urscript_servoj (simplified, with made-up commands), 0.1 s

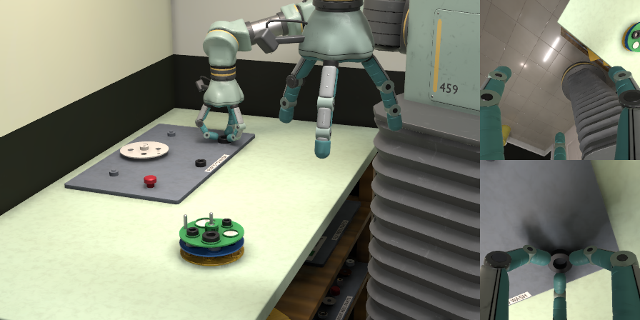R joints 97 131 -110 96 -123 91 -27, 33 -687 817, 0 0 -100, -83 56 0, 29, tips 0 -23 133, 20 11 133, -20 11 133. L joints 118 14 -99 77 -102 116 -66, 517 45 1122, 0 0 -100, 0 -100 0, 142, tips 0 82 147, 71 -41 147, -71 -41 147. Torso joints 336. Base. Camera 1269 656 1430, -65 -68 -34, -72 69 -1
right: servoj([1.6912, 2.2876, -1.9112, 1.6680, -2.1445, 1.5867, -0.4742])
right: rq_move(202)
right: set_thumb([0.000, -0.023, 0.133])
right: set_index([0.020, 0.011, 0.133])
right: set_middle([-0.020, 0.011, 0.133])
left: servoj([2.0555, 0.2502, -1.7244, 1.3526, -1.7810, 2.0210, -1.1591])
left: rq_move(0)
left: set_thumb([0.000, 0.082, 0.147])
left: set_index([0.071, -0.041, 0.147])
left: set_middle([-0.071, -0.041, 0.147])
set_torso([0.336])
set_base([0.000, 0.000, 0.0000])

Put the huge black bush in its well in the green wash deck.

right: servoj([1.6860, 2.2863, -1.9037, 1.6731, -2.1437, 1.5915, -0.4713])
right: rq_move(231)
right: set_thumb([0.000, -0.021, 0.131])
right: set_index([0.016, 0.010, 0.130])
right: set_middle([-0.016, 0.009, 0.130])
set_base([0.000, 0.000, 0.0006])
